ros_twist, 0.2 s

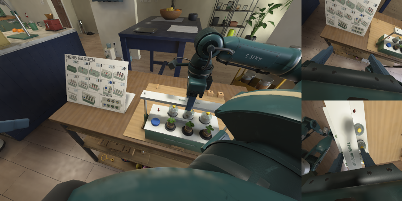R 266 -346 231, 0 0 -100, 63 -78 0, 54. L 429 149 319, 50 -51 -70, -71 -71 1, 110. Base. Head -35 44. Camera 97 -47 533, 59 -42 -69, -58 -82 0

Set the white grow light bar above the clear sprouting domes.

right_twist: {linear: {x: 0.000, y: 0.000, z: 0.057}, angular: {x: 0.00, y: 0.00, z: 0.00}}
right_gripper: {position: 0.054}
left_twist: {linear: {x: 0.000, y: 0.000, z: 0.000}, angular: {x: 0.00, y: 0.00, z: 0.00}}
left_gripper: {position: 0.110}
cmd_vel: {linear: {x: 0.000, y: 0.000}, angular: {z: 0.00}}
head: {pan: 0.00, tilt: 0.00}
